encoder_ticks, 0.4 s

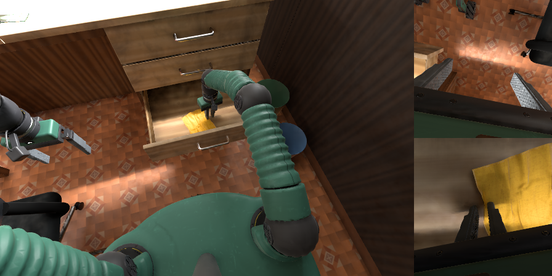R joints 4 72 15 58 -18 52 1, 627 -167 480, -1 0 -100, -20 98 0, 19. L joints 19 10 -3 108 1 63 -23, 412 341 774, 0 0 -100, 0 100 0, 110. Torso joints 347. Base. Head -14 63. Camera 95 -15 1314, 44 -11 -89, -25 -97 0
2096,2871,2219,2707,1839,2641,2054,19,2269,2158,2011,3272,2056,2763,1787,110,347,0,0,2048,1884,2764

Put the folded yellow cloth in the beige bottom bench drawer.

2094,2885,2215,2701,1837,2630,2055,16,2269,2158,2011,3271,2056,2763,1787,110,347,0,0,2048,1883,2765
